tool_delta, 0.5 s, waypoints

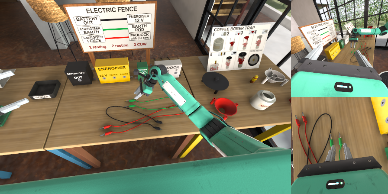R -53 624 486, -57 82 -6, -10 0 99, 27. L -459 356 310, 77 7 63, 56 40 -73, 110. Base. Camera 691, 0 80 60, 100 0 0

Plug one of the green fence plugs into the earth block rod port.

R496502520500500500496 L500500500500500500500 B500500500
